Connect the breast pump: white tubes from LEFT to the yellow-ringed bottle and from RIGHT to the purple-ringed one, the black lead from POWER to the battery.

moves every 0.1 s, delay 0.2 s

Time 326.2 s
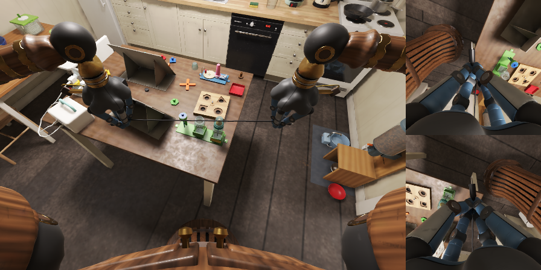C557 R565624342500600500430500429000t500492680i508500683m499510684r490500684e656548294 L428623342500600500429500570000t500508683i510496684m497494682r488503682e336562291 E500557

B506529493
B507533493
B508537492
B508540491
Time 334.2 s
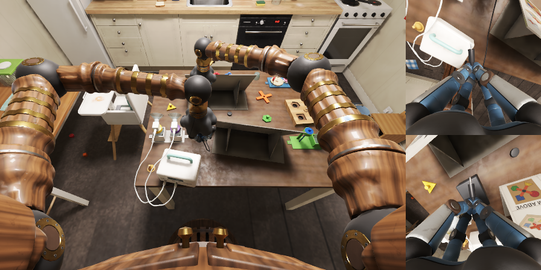C558 R497676429498599512529512405000t500492680i508500683m499509683r489499684e573581351 L495659347500600506543495590000t500508683i509495683m496494682r487504682e392579341 E500557

R499526501502497500500 L493536524504511500500
R499524501502498500500 L491536526504510500500
R499523500502498500500 L490536526503510501500
R500521501502498500500t500527482i458500471m501456470r543501470 L490536526504510501500i454505467
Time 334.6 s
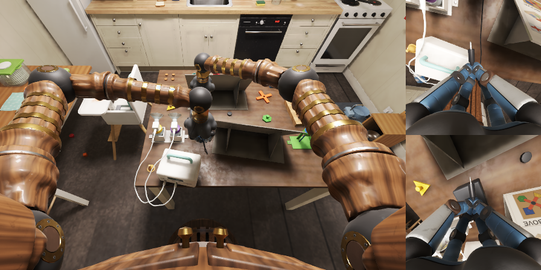C558 R496691431497599514535514408000t500492680i508500683m498509683r489499684e569590349 L495676356500600510559492581000t500508683i509495683m496494682r487504682e394584341 E500557

R500519501t500525484i461500475m502460474r539501474 L491536524505508500500
R500517501502499500500t500519489i470500483m501469482r531501482e486509498 L493535521505507500500
R500514500t500516491i475500486m501474486r526501485 L496534517507505500500
R501510501t500518490i473500485m501471484r528501484 L498534514508502500500
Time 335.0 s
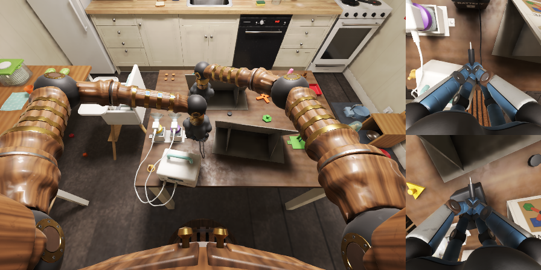C558 R496701432497599516538516409000t500492680i508500683m499509683r489499684e565596348 L491692368500599514570490571000t500508683i509495683m496494682r487504682e394589340 E500557

R501508500t500517491i474500486m501473486r527501485 L499533512509500500500
R501506500 L500532510509500500500
R501505499 L499529507508500499500
R501503499t500516490 L499526506507500499500
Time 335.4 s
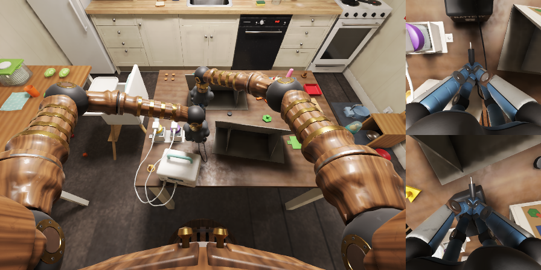C558 R496707433497599517539517409000t500492681i509500683m499510684r489500684e562598347 L490708376500597524573483566000t500508683i509495683m496494682r487504682e397597338 E500557

R500502499 L498522504506500500500
Rr527500485 L498517502504500500500
R501500498 L498512501503499499500
Rt500518490i472500485m501471484r529500484 L499506501t500471483i462505475m504535477r537496475
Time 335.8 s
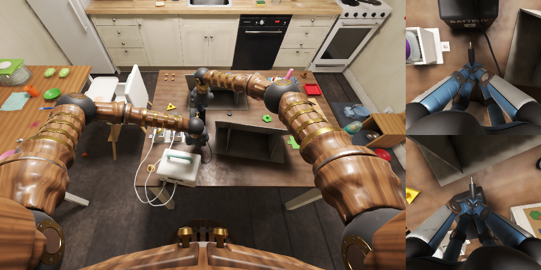C558 R496709433497598517539517409000t500492681i509501683m499510683r489500684e561600347 L490720379501594533574477564000t500508683i509495683m496494682r487504682e399605336 E500557

Rr529501483 L500502500501500500500t500477488i471505483m504526485r529496482
Rt500521488i468500481m501467481r533501480 Lt500480490i474505486m504523488r525496485
Rt500523486i464500478m501463478r536501477 L500500499
hold
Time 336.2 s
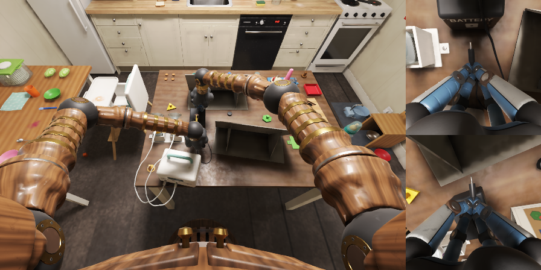C558 R496709433497598517539517409000t500492681i509500683m499509683r489499684e561600347 L489724380501593536573475563000t500509683i509495683m496494682r487504682e399608335 E500557

hold
hold
L501499499
R502499499
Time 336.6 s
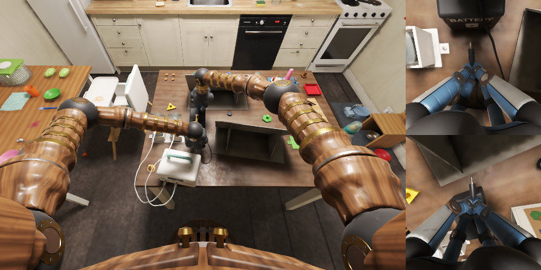C558 R496709433497598517539517409000t500492681i509501683m499509683r489499684e561600347 L489724380501593536573475563000t500509683i510495683m496494682r487504682e399608335 E500557

hold
hold
R501499498
hold
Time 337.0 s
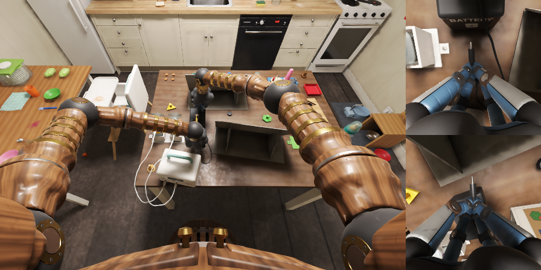C558 R496709433497598517539517409000t500492681i509501683m499509683r489499684e561600347 L489724380501593536573475563000t500509683i510495683m496494682r487504682e399608335 E500557

hold
R501501498
R501504498
R501507498t500524484i461499476m501462476r538501475
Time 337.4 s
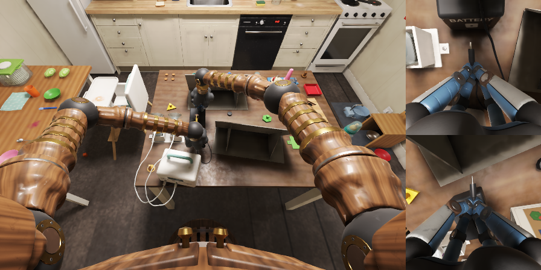C558 R496709433497598517538517409000t500492681i509501683m499509683r489499684e561600347 L489724380501593536573475563000t500509683i510495683m496494682r487504682e399608335 E500557

R501509498t500527482i458499472m501458472r541501471
R501510499t500529480i454499469m501455469r544501468
R501511499t500530479i454500467m501453467r546501466
hold
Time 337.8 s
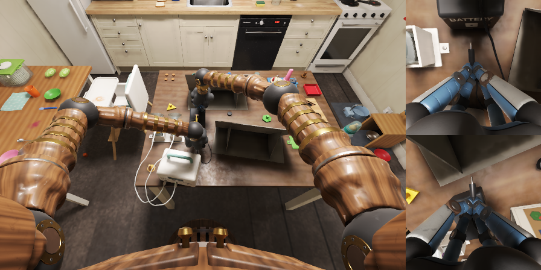C557 R496710434497598517538517409000t500492681i508500683m499509683r489499684e560601347 L489724381501593536573475563000t500509683i510495683m496494682r487504682e399608336 E500557

hold
Ri454500467 L501501505497501501500
R501512498 L501502510493501501500
L501502512492501501500t500478488i472505484m504525486r528496483
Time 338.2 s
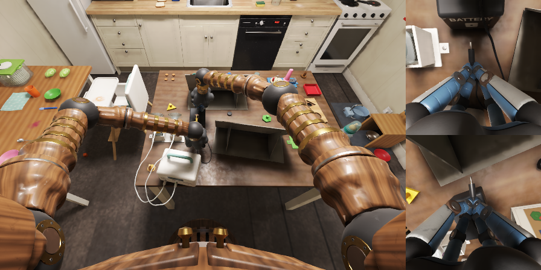C557 R496710435496598517538517409000t500492681i508500683m499509683r490499684e560601348 L489724381501593536573475563000t500509683i510495683m496494682r487504682e400608336 E500557

L502502511492501501500
Lt500479489i474505485m504523487r526496484
L500499502i474505486r526496485
L500499500
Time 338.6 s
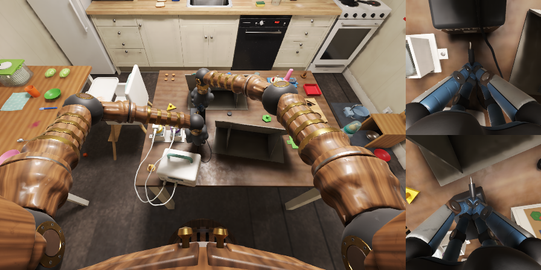C557 R496710435496598517538517409000t500492681i508500683m498508683r490499684e560601348 L490725385500597525575483564000t500509683i509495683m496494682r487504682e404606339 E500557

hold
hold
hold
hold
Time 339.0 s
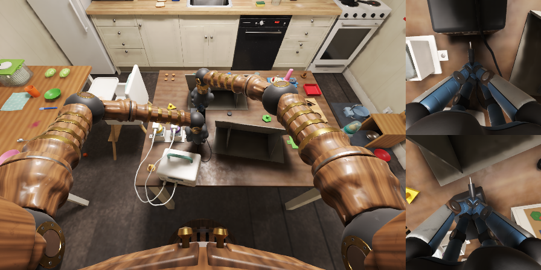C557 R496710435496598517538517409000t500492681i508500683m499509683r490499684e560601348 L490725386500597524575484565000t500509683i510496684m496494682r487504682e404605339 E500557

hold
L500500500
hold
hold
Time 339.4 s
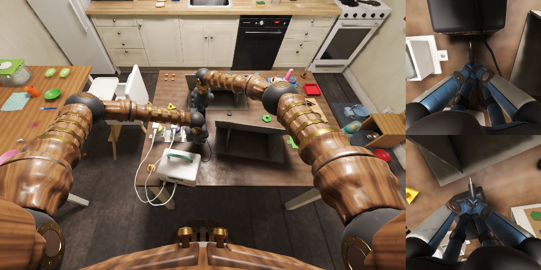C557 R496710435496598517538517409000t500492681i508500683m498508683r490499684e560601348 L490725386500597525575484565000t500509683i510496684m496495682r487504682e404605339 E500557

hold
L501500500
hold
hold
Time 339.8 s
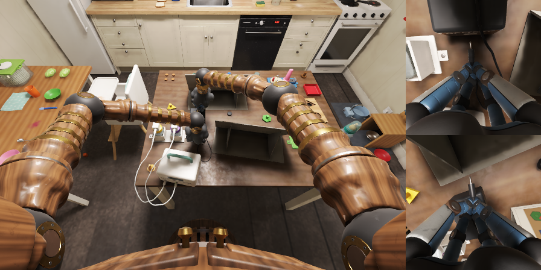C557 R496710435496598517538517409000t500492681i508500683m498509683r490499684e560601348 L490725386500597525575484565000t500509683i510496684m496495682r487504682e404605339 E500557

L500500500
hold
hold
hold
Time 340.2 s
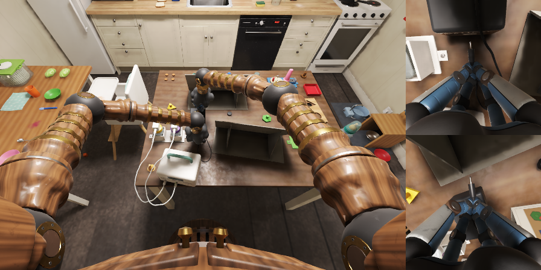C557 R496710435496598517538517409000t500492681i508500683m498508683r490499684e560601348 L490725386500597525575484565000t500509683i510496684m496495682r487505682e404606339 E500557

hold
hold
hold
hold
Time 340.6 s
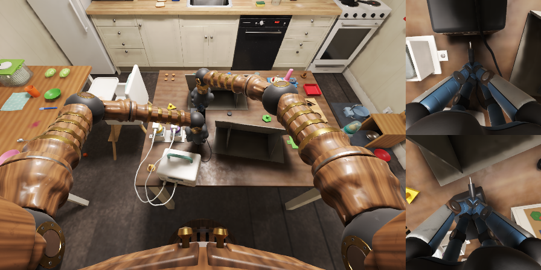C557 R496710435496598517538517409000t500492681i508500683m499509683r490499684e560601348 L490725386500597525575484565000t500509683i510496684m496495682r487505682e404606339 E500557

hold
hold
hold
hold
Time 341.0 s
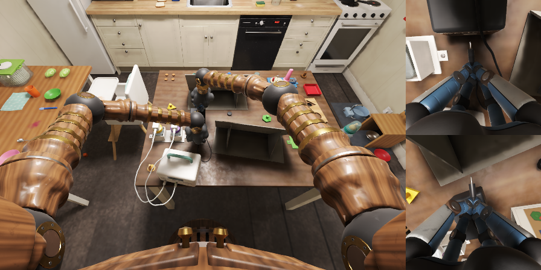C557 R496710435496598517538517409000t500492681i508500683m498508683r490499684e560601348 L490725386500597525575484565000t500509683i510496684m496495682r487505682e404606339 E500557

L500500501
L500500503
L501500504
L501500504
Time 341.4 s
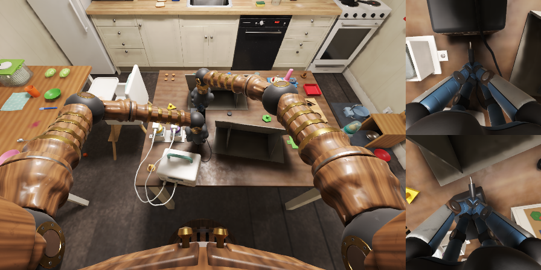C557 R496710435496598517538517409000t500492681i508500683m498508683r490499684e560601348 L490725386500597525575484565000t500509683i510496684m496495682r487505682e404606339 E500557

L501500504
L500500505
L500500505
L500500505
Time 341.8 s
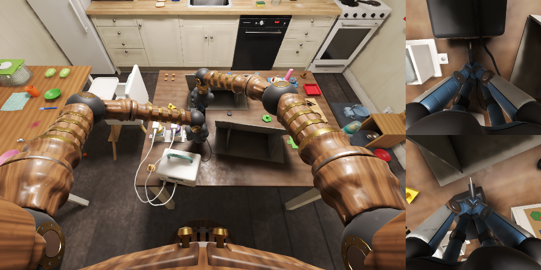C557 R496710435496598517538517409000t500492681i508500683m498509683r490499684e560601348 L490725388500597524575484565000t500509683i510496684m496495682r487505682e405605340 E500557

L500500504
L500500505t500478488i472504484m504524486r528496483
L500500506t500475486i468504481m504528483r532496480
L500500500500500500500t500472485i464505478m504532480r535496477
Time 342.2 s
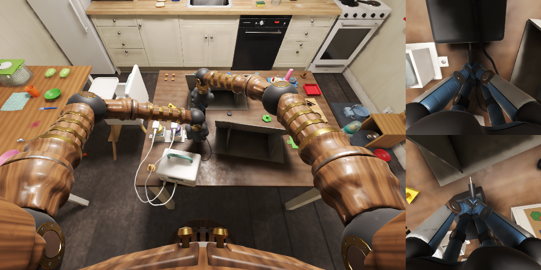C557 R496710435496598517538517409000t500492681i508500683m498508683r490499684e560601348 L490726390500597524575484565000t500509683i510496684m496494682r486504683e406605340 E500557

Lt500471483i462505476m504534478r537495475
L498500501
hold
hold
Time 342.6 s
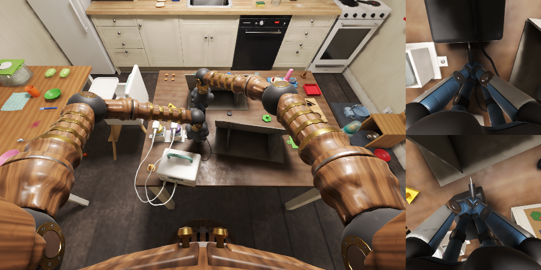C557 R496710435496598517538517409000t500492681i508500683m498508683r490499684e560601348 L490726390500597524575484565000t500509683i509496683m496495681r487505682e406605340 E500557

hold
Lt500468482i459504473m504537475r540495472
L499500499t500466479i455504469m504541471r543495468
L499500498t500464478i454504467m504542470r544495467
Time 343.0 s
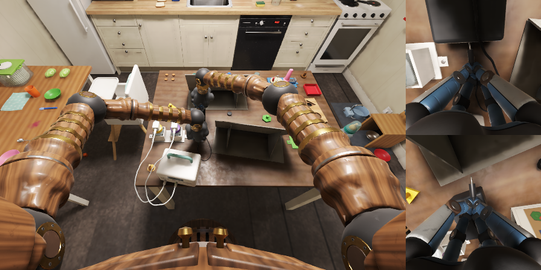C557 R496710435496598517538517409000t500492681i508500683m498508683r490499684e560601348 L490726389500597524575484565000t500509683i509496683m496495681r487505682e406605340 E500557

L500499499
Lt500471483i462504476m504534478r536495475
L501499501t500478488i472505484m504525486r528495483
L500499502t500479489i474505486m504522488r526495485
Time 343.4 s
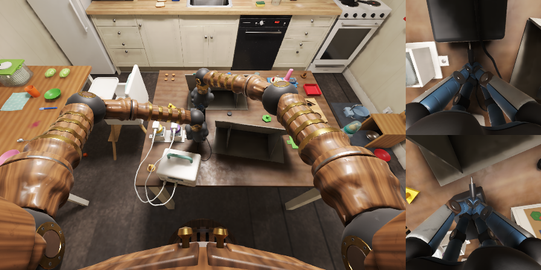C557 R496710435496598517538517409000t500492681i508500683m498508683r490499684e560601348 L490725389500597524575484565000t500508683i509495683m496495681r487505682e405605340 E500557

L500500503
L500500504
L500500504
L500500504t500478488i472504484m504524486r528495483
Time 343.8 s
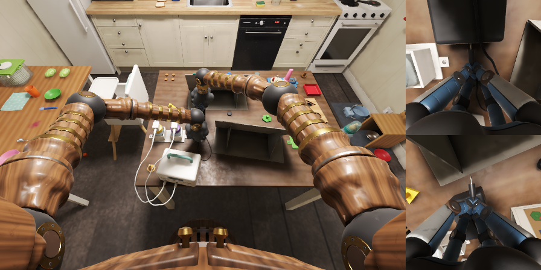C557 R496710435496598517538517409000t500492681i508500683m498508683r490499684e560601348 L490725390500597524575484565000t500509683i510496683m496495682r486505683e406605340 E500557

Lt500475486i468505481m504528483r532495480
Lt500473485i464505478m504532480r535495477
Lt500470482i461505474m504536476r538496473
Lt500468481i457505471m504540473r541496470
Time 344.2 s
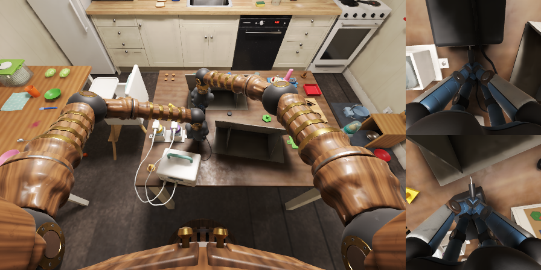C557 R496710435496598517538517409000t500492681i508500683m498508683r490499684e560601348 L490725391500597524575484564000t500508683i509495683m496494682r486504683e406605340 E500557

Lt500465478i454505467m504543469r544496466
hold
Lr544495467
hold
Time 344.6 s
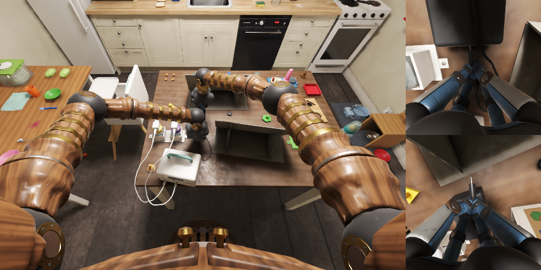C557 R496710435496598517538517409000t500492681i508500683m498508683r490499684e560601348 L490725391500597524575484564000t500508683i509495683m496495682r487505682e406605340 E500557

hold
L499499503
L499499506
L499499508
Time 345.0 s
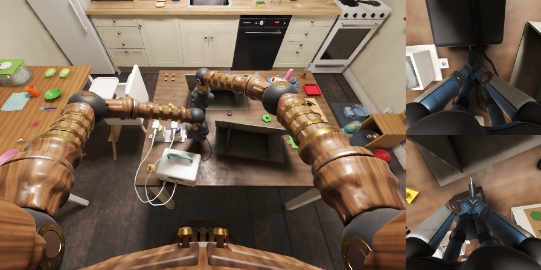C557 R496710435496598517538517409000t500492681i508500683m498508683r490499684e560601348 L490725391500597524575484564000t500508683i509495683m496495682r487505682e406605340 E500557

L500500507
L500499507
L499499508
L499499508
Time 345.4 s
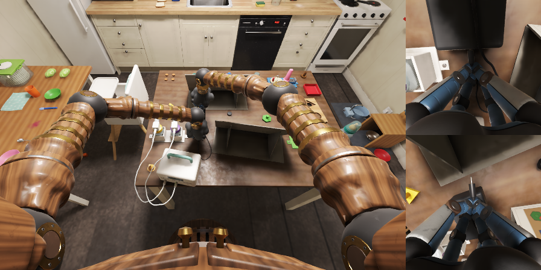C557 R496710435496598517538517409000t500492681i508500683m498508683r490499684e560601348 L490725392500597524575484565000t500508683i509495683m496495682r487505682e407605341 E500557

L499499508
L499499509
L499498510
R501513498
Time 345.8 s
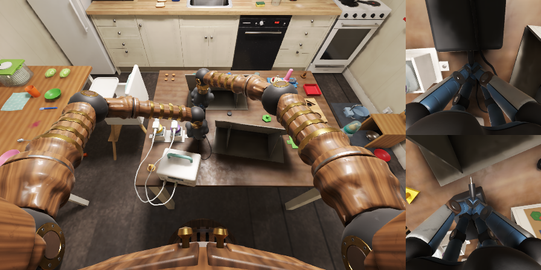C557 R496710435496598517538517409000t500492681i508500683m498508683r490499684e560601348 L490725393500597523575485565000t500508683i509494683m496494682r487505682e407605341 E500557

hold
L499500507
hold
L500499507
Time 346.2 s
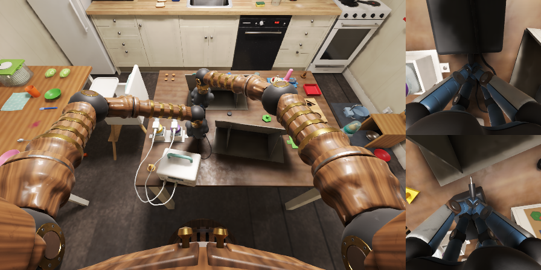C557 R496710435496598517538517409000t500492681i508500683m498508683r490499684e560601348 L490725394500597523575485565000t500507683i509494683m495494682r487504682e407605341 E500557

hold
hold
hold
hold
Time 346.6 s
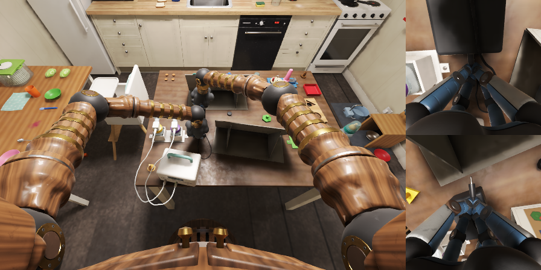C557 R496710435496598517538517409000t500492681i508500683m498508683r490499684e560601348 L490725394500597523575485565000t500507682i509493683m495494682r487504682e408605342 E500557

L499499505
L499499504
L499500504
L499500503
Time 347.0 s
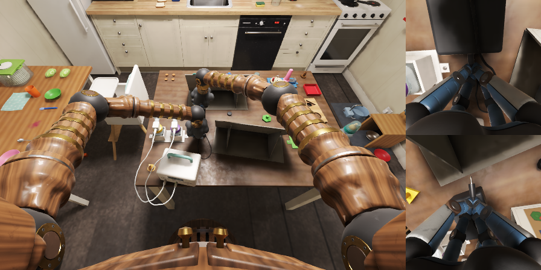C557 R496710435496598517538517409000t500492681i508500683m498508683r490499684e560601348 L490725394500597523575484565000t500507682i509494683m495494682r487504682e408605341 E500557

hold
hold
hold
L500499502
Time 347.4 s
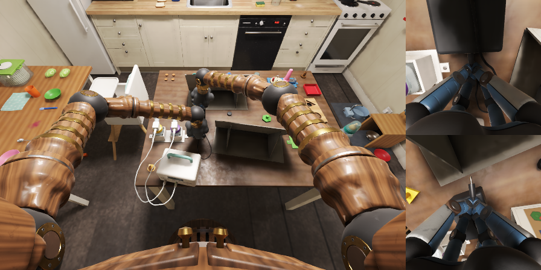C557 R496710435496598517538517409000t500492681i508500683m498508683r490499684e560601348 L490725394500597524575484564000t500507683i509494683m495494682r487504682e407605341 E500557

L499499500
L499500500
L500500500
R501512499
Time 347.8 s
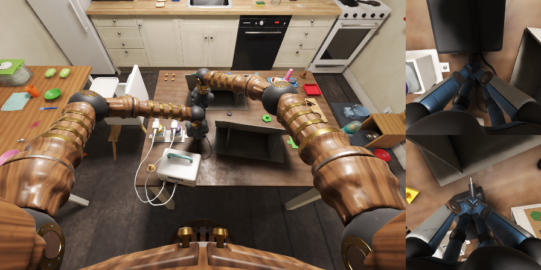C557 R496710435496598517538517409000t500492681i508500683m498508683r490499684e560601348 L490725393500597524575484564000t500508683i509494683m495494682r487505682e407605341 E500557

hold
Lt500471483i462506475m505535477r537495474
Lt500478488i471506483m505526485r529495482
Lt500480490i475506486m504522487r526496485
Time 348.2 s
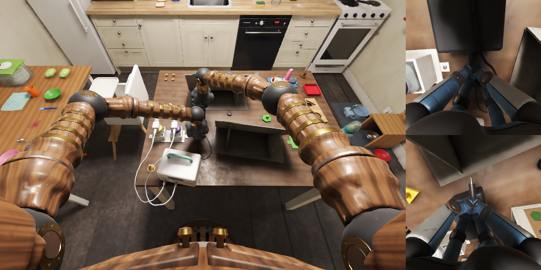C557 R496710435496598517538517409000t500492681i508500683m498508683r490499684e560601348 L490725393500597524575484565000t500508683i509494683m495494682r487505682e407605341 E500557

Lt500479489i472506484m504525486r528496483
R501512498 Lt500476487i468506481m504529483r532496480
Lt500473485i464506478m504532480r535495477
Lt500470482i461506474m504536476r538495473
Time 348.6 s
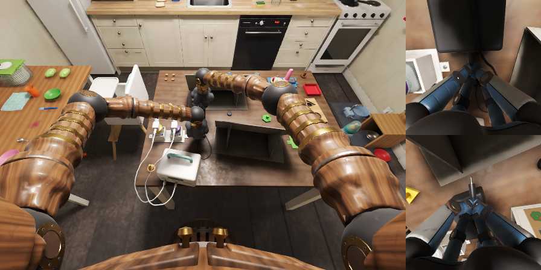C557 R496710435496598517538517409000t500492681i508500683m498508683r490499684e560601348 L490725393500597524575484565000t500508683i509494683m496494682r486505683e407605341 E500557

Lt500468481i457506471m505540473r541496470
Lt500466478i454506467m505543469r544496466
hold
hold
